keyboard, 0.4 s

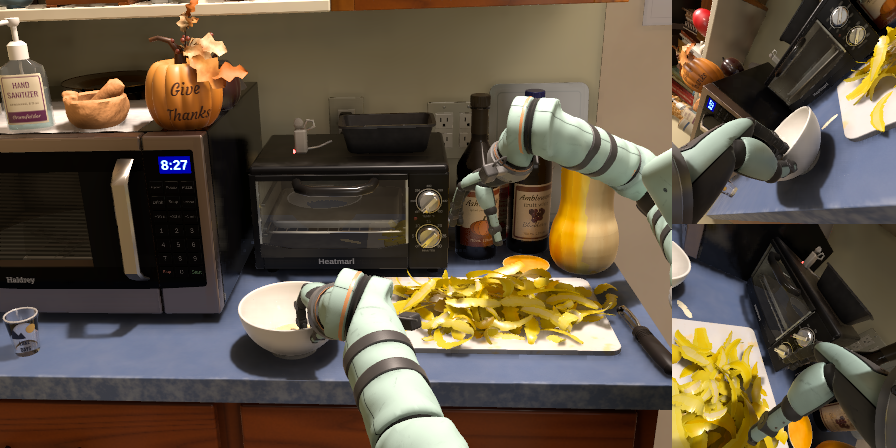R 197 415 1055, 0 100 0, -49 0 87, 81, tips 12 -10 103, 18 89 104, 3 89 105. L -47 483 871, -19 90 40, 38 44 -81, 1, tips 12 -36 104, 17 -49 105, 3 -50 106. Camera 541, -1 35 94, 100 4 0

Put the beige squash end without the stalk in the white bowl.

R> d73 f10 w53 e14 L> x1
